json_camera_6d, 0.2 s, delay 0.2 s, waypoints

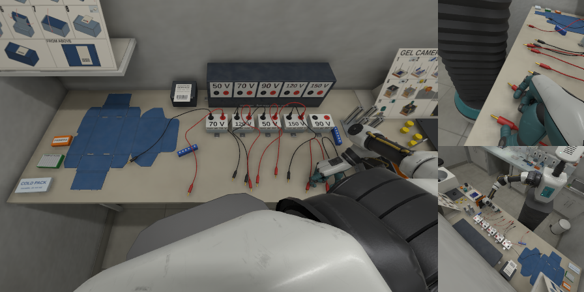R 405 164 718, -3 84 54, -100 -5 3, 33, tips 15 13 110, 15 80 110, 6 43 74, -10 40 66, -21 39 60. Base. Head -20 60. Camera 714, 0 -49 -87
{"arm": {"position": [0.405, 0.164, 0.718], "rotation": [-0.053, 0.535, -0.843, -0.998, -0.050, 0.032], "gripper": 0.033, "thumb": [0.015, 0.013, 0.110], "index": [0.015, 0.080, 0.110], "middle": [0.006, 0.043, 0.074], "ring": [-0.010, 0.040, 0.066], "little": [-0.021, 0.039, 0.060]}, "base": [0.000, 0.000, 0.000], "head": [-0.350, 1.051]}

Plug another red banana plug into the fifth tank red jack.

{"arm": {"position": [0.410, 0.167, 0.721], "rotation": [-0.122, 0.529, -0.839, -0.990, -0.120, 0.069], "gripper": 0.028, "thumb": [0.016, 0.017, 0.107], "index": [0.016, 0.075, 0.108], "middle": [0.006, 0.043, 0.074], "ring": [-0.010, 0.040, 0.064], "little": [-0.021, 0.039, 0.060]}, "base": [0.000, 0.000, 0.000], "head": [-0.350, 1.051]}
